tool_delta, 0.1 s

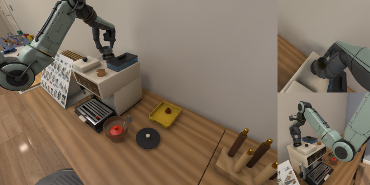R -186 246 742, 1 100 2, 62 -2 79, 34, tips 19 19 149, 20 89 150, 8 54 76, -14 51 68. Camera 1309, -3 60 80, 100 6 0

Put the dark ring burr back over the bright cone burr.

R499499509499500500484t501515498i502484497m500499501r500500500
